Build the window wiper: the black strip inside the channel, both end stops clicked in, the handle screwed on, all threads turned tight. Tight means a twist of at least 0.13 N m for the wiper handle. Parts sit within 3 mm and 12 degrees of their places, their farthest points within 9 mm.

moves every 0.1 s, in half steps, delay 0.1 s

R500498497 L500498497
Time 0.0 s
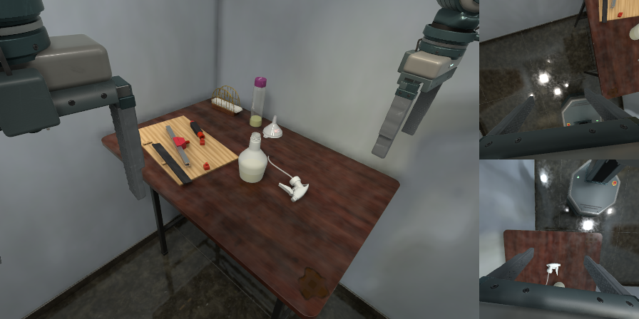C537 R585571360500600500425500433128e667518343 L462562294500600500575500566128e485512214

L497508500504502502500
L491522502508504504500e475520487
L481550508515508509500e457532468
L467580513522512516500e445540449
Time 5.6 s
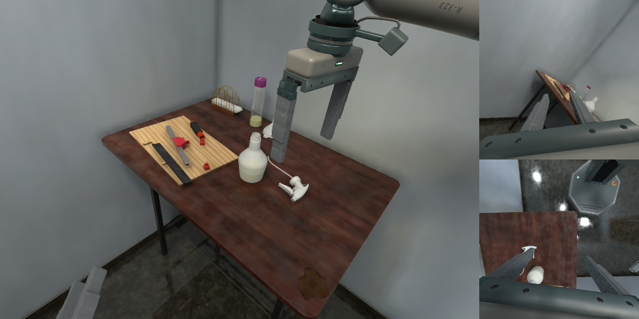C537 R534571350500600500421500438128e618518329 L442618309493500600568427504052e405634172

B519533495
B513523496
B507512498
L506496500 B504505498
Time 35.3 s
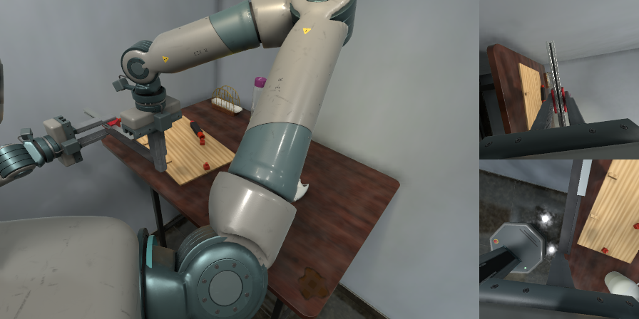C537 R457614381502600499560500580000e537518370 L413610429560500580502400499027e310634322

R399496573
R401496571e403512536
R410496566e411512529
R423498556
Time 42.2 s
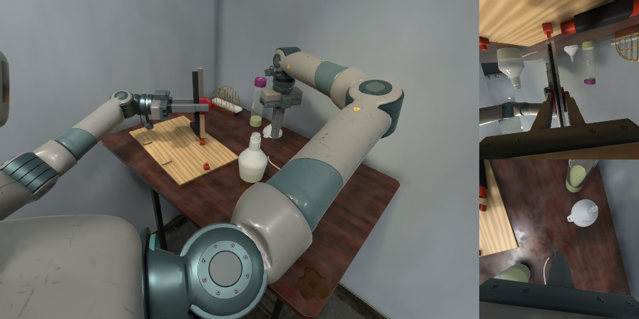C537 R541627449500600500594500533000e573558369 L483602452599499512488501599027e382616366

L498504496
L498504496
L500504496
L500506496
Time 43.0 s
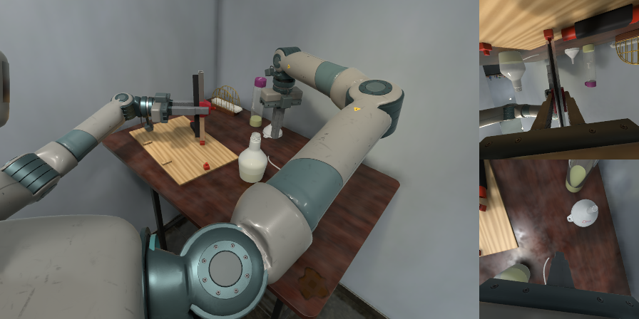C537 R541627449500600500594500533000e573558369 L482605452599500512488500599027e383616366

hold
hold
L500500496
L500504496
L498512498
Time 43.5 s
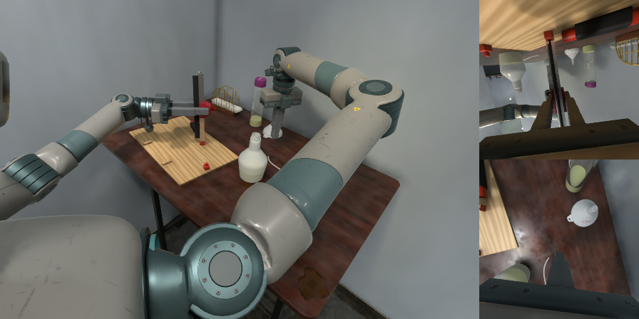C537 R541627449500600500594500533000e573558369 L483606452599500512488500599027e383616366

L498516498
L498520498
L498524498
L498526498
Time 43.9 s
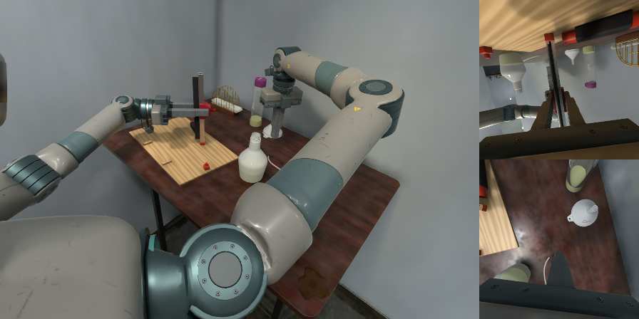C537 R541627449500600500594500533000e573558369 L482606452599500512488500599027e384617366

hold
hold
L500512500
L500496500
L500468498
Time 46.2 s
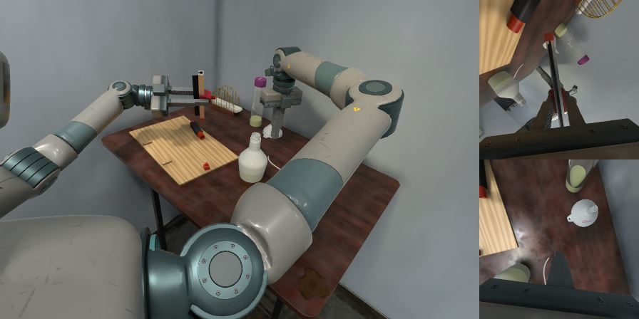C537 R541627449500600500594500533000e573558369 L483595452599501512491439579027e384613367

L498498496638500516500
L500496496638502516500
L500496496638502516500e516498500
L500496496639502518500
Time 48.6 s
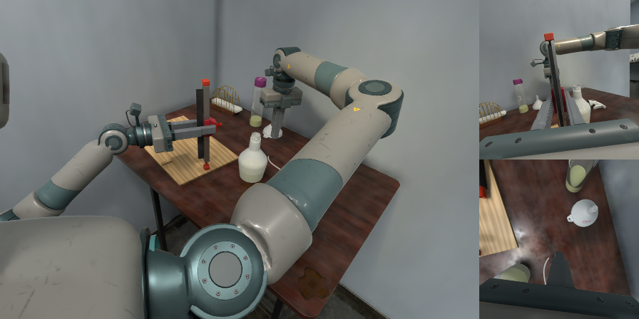C537 R541627449500600500594500533000e572558369 L489602419593500536536499407027e370647349

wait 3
L498498496
L500500496502500500500
L500502496
L500504496
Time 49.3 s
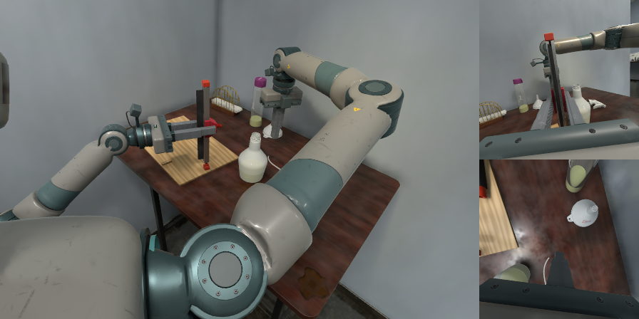C537 R541627449500600500594500533000e572558369 L489603419593500536536500407027e370648349

hold
L498504498
L498504498
L500506498
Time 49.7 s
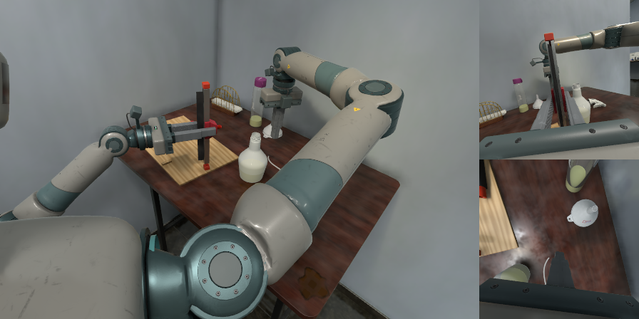C537 R541627449500600500594500533000e572558369 L489604419593500536536500407027e370648349

L500506496
L500506496
L498504496
hold
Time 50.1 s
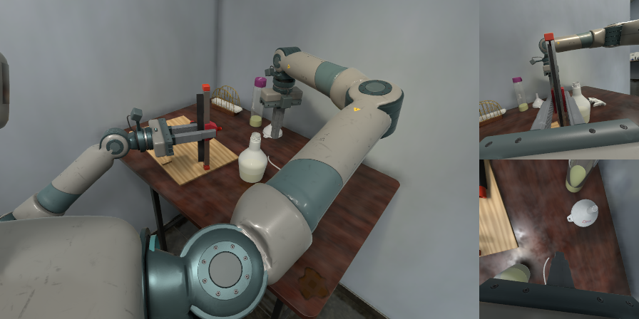C537 R541627449500600500594500533000e572558369 L490605418593500536536500407027e370649348

hold
hold
L500500498
L500504498
L500512498
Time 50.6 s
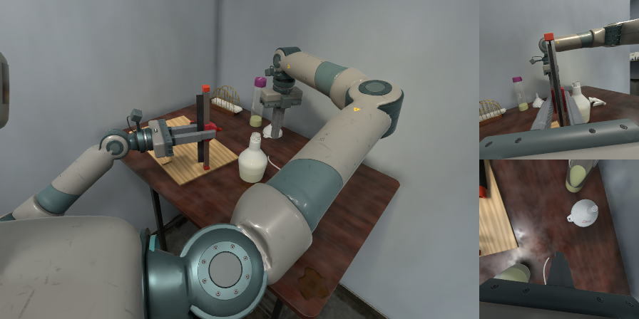C537 R541627449500600500594500533000e572558369 L489606418593500536536500407027e370649348

L500516498
L500520498
L500526498
hold
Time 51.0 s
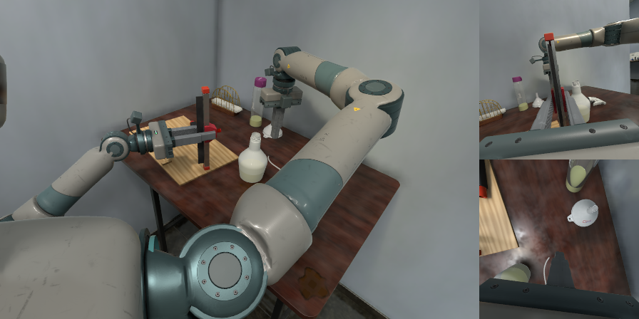C537 R541627449500600500594500533000e572558369 L489607418593499536536500407027e370650347

L500528500
hold
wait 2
L502514500
L502496500
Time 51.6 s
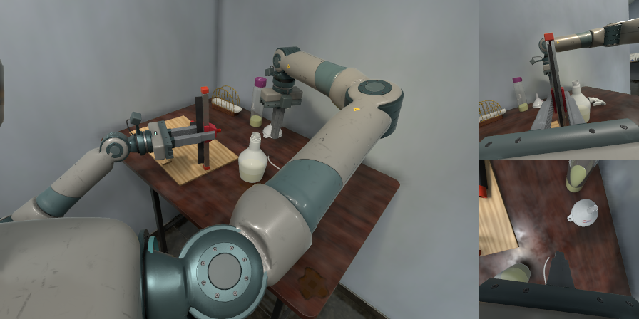C537 R541627449500600500594500533000e572558370 L489607418593498536536501407027e370650347

L502470500
L500442498
L498424496
L497432494
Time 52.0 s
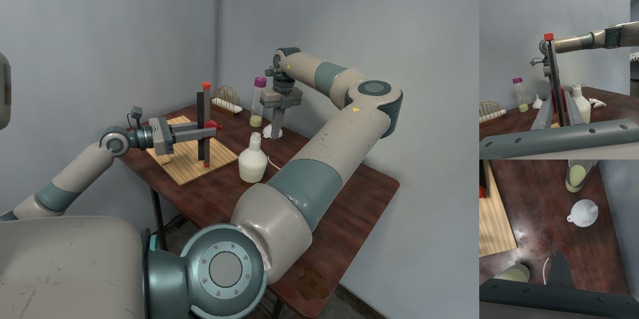C537 R541628449500600500594500533000e572558369 L490602419593500536536500407027e370648349

L498456496
hold
L498490498502500498500
hold
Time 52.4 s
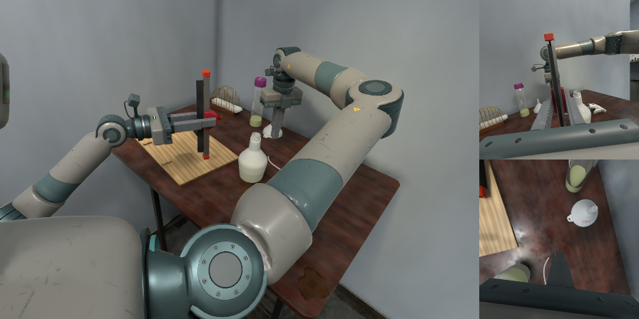C537 R541627449500600500594500533000e572558369 L489596418593500536536500407027e371644352

hold
hold
R492498499500500500540 L496498498504498502500
R482498502500498500540 L494498503508494503500
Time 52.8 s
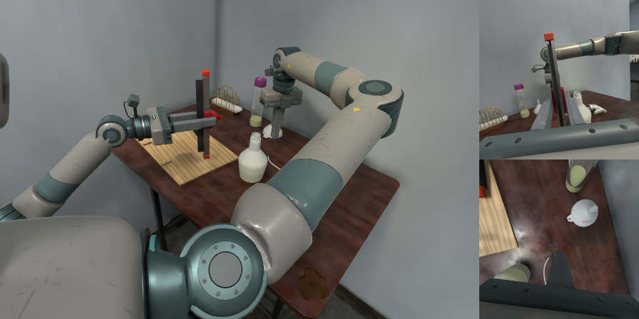C537 R541627449500600500594500533000e572558369 L489595418593499536536500407027e371644352

R466498506500498500535 L488498505517488508500
R455498509 L483498510525480511500
R445498512500498500500 L477498512532476515500
R439498512500496500500 L475498515534472519500
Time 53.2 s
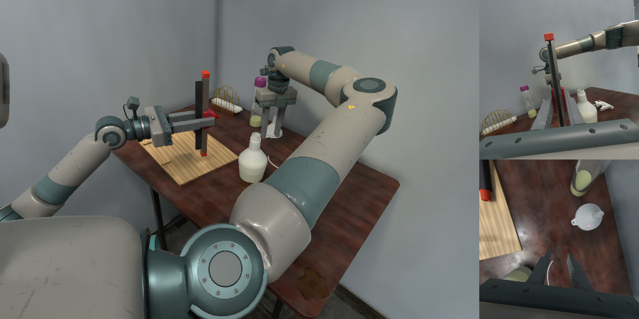C537 R536628450500600500594500534042e570558371 L488596420590500543543511410027e370645351

R435498515 L475498515534472521500
R433500515500496500500 L475496515534472521500
R435500515502496500500e455490531 L475496515535472523500
R435500515502496500500 L473496515535472525500
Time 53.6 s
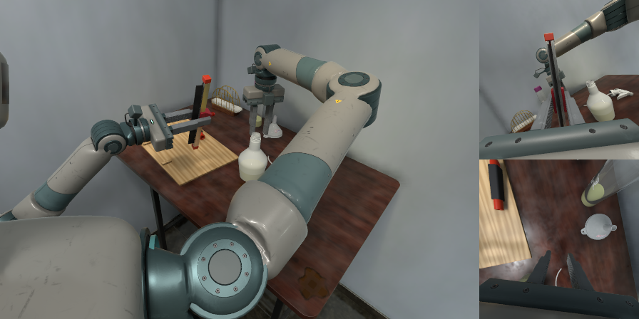C537 R526628453500600499593500536042e564557376 L484596423583500556553533422027e371648349

R435498513502496500500 L473498515533472525500
R435498513500496500500 L473496513531472527500
R433500513500496500500 L473498515529472527500
R435500515500496500500 L473496513529472529500
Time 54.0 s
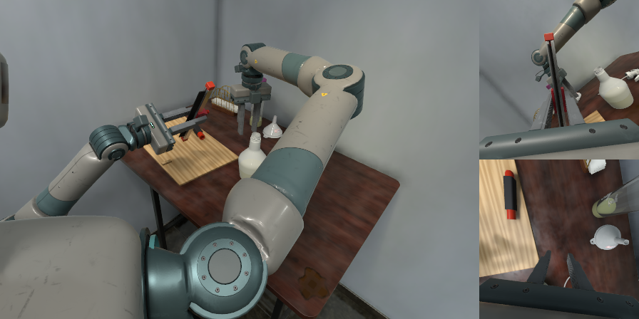C537 R516628456501600500593500538042e557555380 L480596426573500569558554439027e373650348

R435500515500496500500 L473498515527472529500
R435498515500496500500 L471498513527472531500
R435500513500496500500 L473498513525472532500
R433500513502496500500 L471496513524472534500
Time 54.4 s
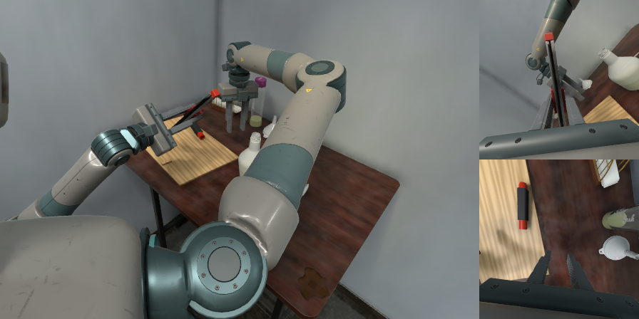C537 R505628458501600499592500540042e550555385 L476596428561500579555572458027e375650348

R435500513502496502500 L471496513522470534500
R435498513502496502500 L471498513522470536500
R435498515500496500500 L471496511520472536500
R435500513500496500500 L473496511518472536500
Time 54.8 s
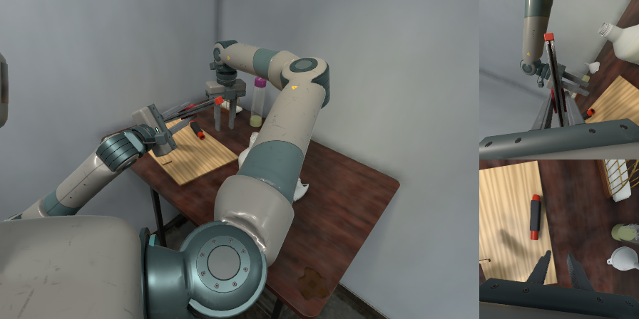C537 R495629461500600500591500542042e542555388 L471596431547500588545586476027e377649349

R433500515500496500500 L471496511516472537500
R435498513 L471498511516472537500
R435498515502496500500 L471498511514472539500
R435500513e432502521 L471498511512472539500
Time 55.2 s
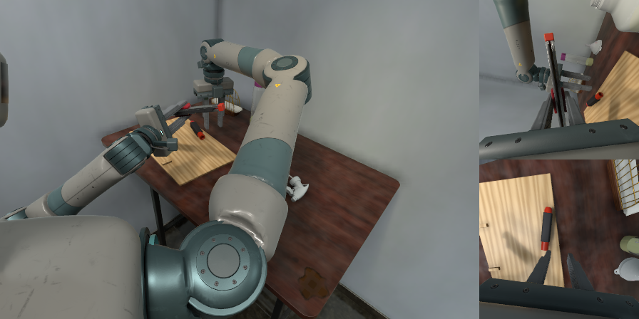C537 R485629464500600500590500544042e533556392 L467596433533500594528595490027e378646351

R437500513500496500500 L471498511510472539500
R441498512500496500500 L473496509508474535500
R451498509 L479496506507480529500
R464498506 L484496504504486522500
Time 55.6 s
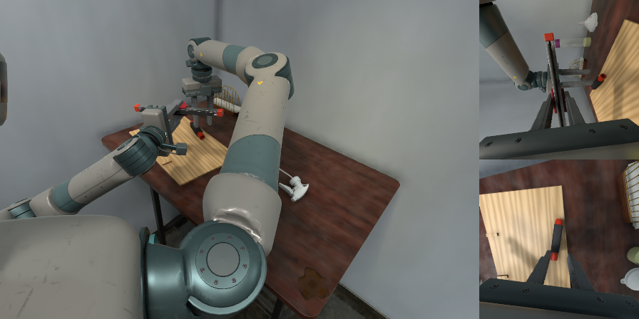C537 R475629466500600499589500546042e523556395 L462597435518500598508600498027e379641354

R478498502
L494496499501496506500
hold
hold
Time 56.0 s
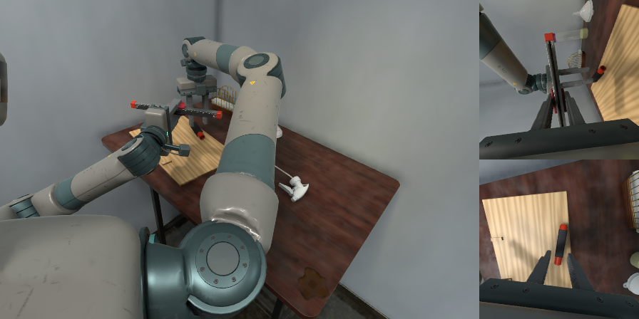C537 R471629467500600500589500546042e518557396 L461597436514500599501600500027e380639356

hold
R498512498
R498528500502500500500
R500548500
R500556500 L500498498
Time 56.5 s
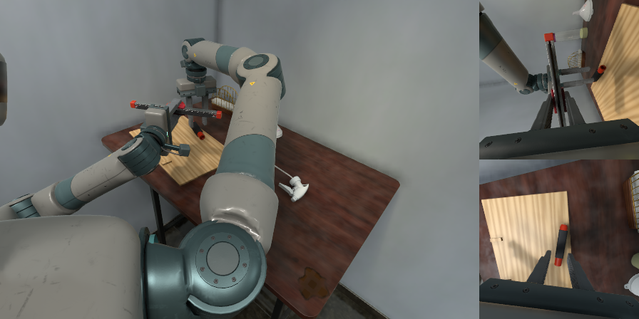C537 R471631467500600500589500546042e518558396 L461596436513500599500600500027e380639356

R500548498
R498536498
hold
hold
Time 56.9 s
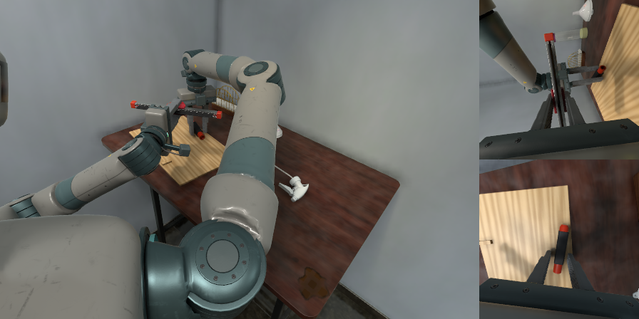C537 R471640467500600500589500546042e519562397 L461597436513500599500600500027e380639356

R500500496
R500498496500500500460
R500498496500500500460
R500498498500500500464
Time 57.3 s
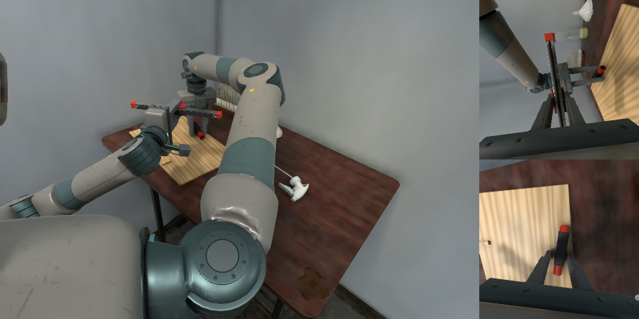C537 R471641467500600500589500546036e519562397 L461597436513500599500600500027e380639356

hold
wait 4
R500482496
R498464496
R495434494500506500500
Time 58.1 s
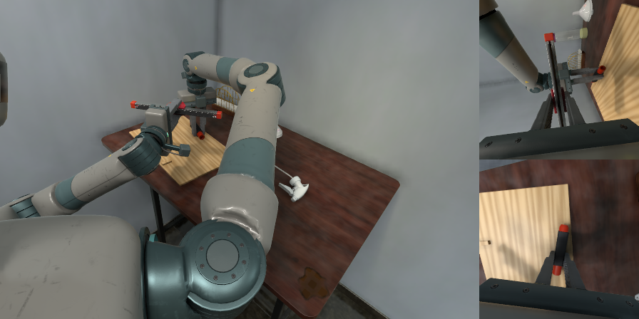C537 R471640467500600500589500546023e519562397 L461597436513500599500600500027e380639356

R493414491500514500500
R488402483500524500500
R484402480500534500500
R479404476500542498500
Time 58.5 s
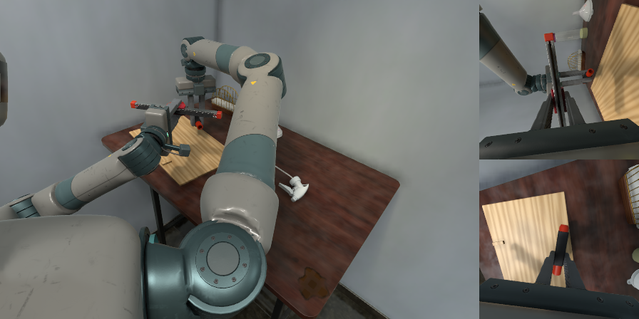C537 R470627466500600500592500538023e519557396 L461597436513500599500600500027e380639356

R479406474500546498500 L500496498502498502500
R477408474500548500500
R479410474500548500500e476450484 L500496498
R479414474500544500500 L500498502500500500500
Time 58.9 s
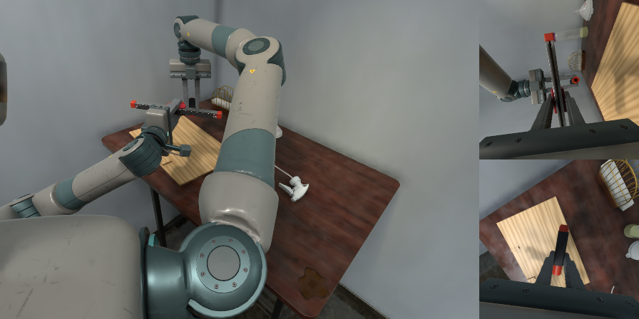C537 R467612463500600500599500514023e517548394 L461596436513500599500600500027e380639356

R481422476500540500500 L501498506
R484438482500532500500 L502496516
R491456487500522500500 L503496524
L501496526
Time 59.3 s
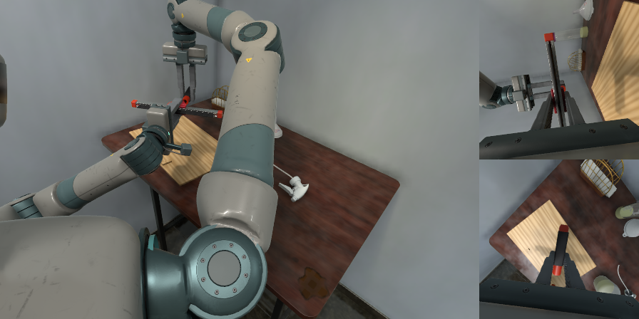C537 R464601459500600500600500492023e514540391 L461597437513500599500600500027e381639356

L500496522
R498494496500502500500 L499496512
hold
hold
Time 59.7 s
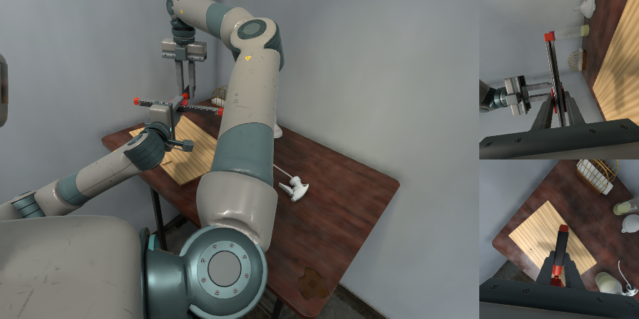C537 R464599459500600500599500489023e514539390 L462597441513500599500600500027e381637357

hold
hold
hold
hold
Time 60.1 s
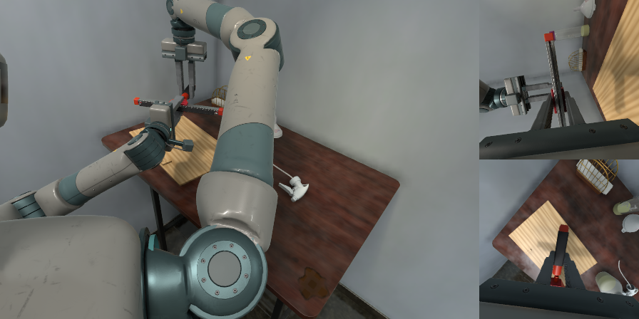C537 R464599459500600500599500488023e513539390 L462596441513500599500600500027e381637357

L498498500
L498498502
L497498506500500502500
L497496508
L497496512500502502500
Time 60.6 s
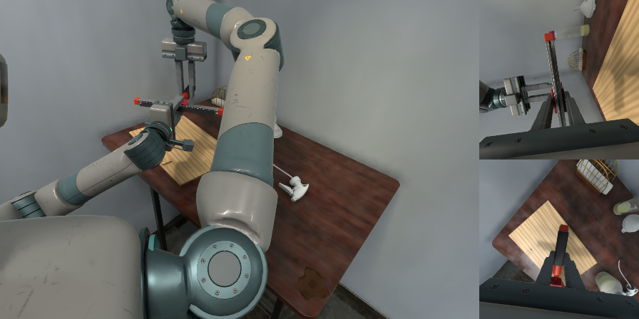C537 R464599459500600500599500488023e513539390 L462597442513500599499600500027e381637357

L500496516
L500496518
L502496516502500502500
L501496512503500506500
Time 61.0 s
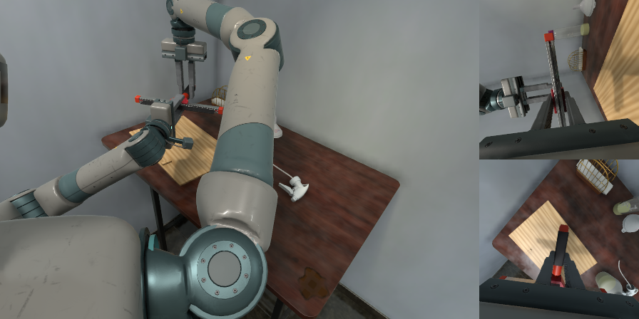C537 R464599459500600500599500488023e513539390 L462597445513500599499600500027e381636357

L501496506503500512500
L498496502504500524500
L498496500506500536500
L498496500507500544500
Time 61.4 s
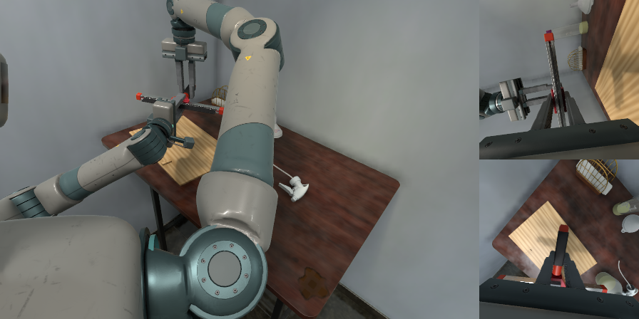C537 R464599459500600500599500488023e514539390 L462597446513500599493600501027e380634358

L498496500507500546500
L498496500507500548500
L498496500507500546500
L498496498506500542500
